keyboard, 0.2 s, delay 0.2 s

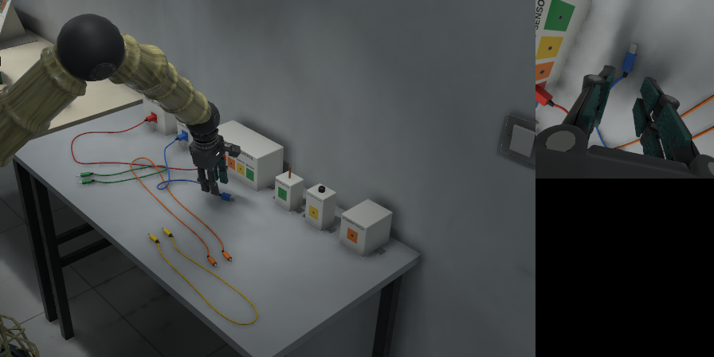R -125 948 1509, 9 96 26, -45 27 -85, 35. Base. Camera 1005, 1 53 85, 100 -2 0

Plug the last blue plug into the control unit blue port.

> a2 f13 w5 i2 x21
